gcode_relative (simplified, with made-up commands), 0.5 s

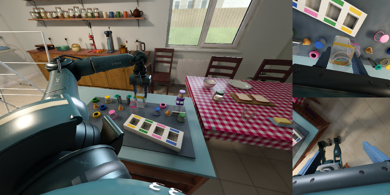R 393 -276 476, 0 0 -100, 0 -100 0, 110. L 402 434 200, 0 1 -100, -54 84 0, 51. Base. Head 46 36. Camera 90 63 532, 56 58 -59, 72 -69 0

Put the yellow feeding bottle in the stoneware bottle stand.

T2 G91 G1 X-29.9 Y-8.4 Z-2.5 A-0.1 B0.2 C20.9 S45.7
